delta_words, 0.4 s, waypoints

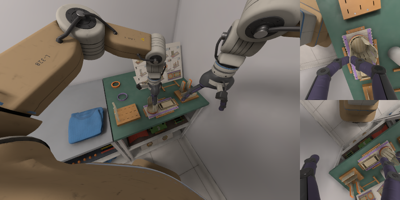R 210 320 250, 0 100 0, -95 0 32, 126, tips 0 -74 146, 0 74 147. L 21 452 363, 1 100 -2, -17 2 99, 0, tips 0 7 145, 0 -6 146. Base. Head 19 50. Camera 587, 0 77 64, 100 0 0

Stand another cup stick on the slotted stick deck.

R right 0 tipaway 0i500500500 L down 13t500490495i500514493 B500500500 E500500
